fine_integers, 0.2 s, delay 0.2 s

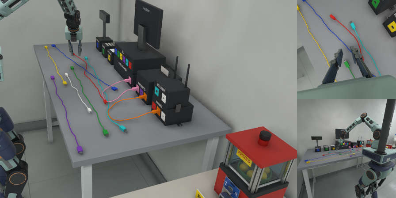R 505 320 941, 13 41 -90, 96 -27 1, 32. Base. Camera 154 -1439 1547, 40 79 -46, 91 -41 8
50544,31968,94076,-22612,-17196,-5165,3208,0,0,0

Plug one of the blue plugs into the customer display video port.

46464,40401,94079,-19583,-19998,-4552,3208,-5,0,0
